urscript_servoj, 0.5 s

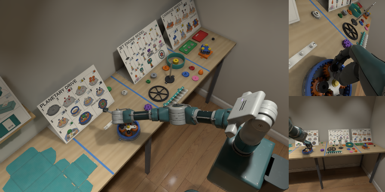R joints 60 -1 -62 35 18 -99 118, 658 -100 59, -1 0 -100, 6 -100 0, 13, tips 10 35 123, 23 64 125, 7 60 124, -10 43 56, -22 42 51. Torso joints 829. Base. Camera 131 522 1351, 34 -51 -79, -84 -55 0
servoj([1.0549, -0.0091, -1.0819, 0.6125, 0.3205, -1.7224, 2.0583])
rq_move(222)
set_thumb([0.010, 0.035, 0.123])
set_index([0.023, 0.064, 0.125])
set_middle([0.007, 0.060, 0.124])
set_ring([-0.010, 0.043, 0.056])
set_little([-0.022, 0.042, 0.051])
set_torso([0.829])
set_base([0.000, 0.000, 0.0000])

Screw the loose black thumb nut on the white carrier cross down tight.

servoj([1.0804, -0.0526, -1.0647, 0.5128, 0.3223, -1.6996, 2.0822])
rq_move(255)
set_thumb([0.030, 0.063, 0.109])
set_index([0.020, 0.044, 0.117])
set_middle([0.005, 0.051, 0.119])
set_base([0.000, 0.000, -0.0003])
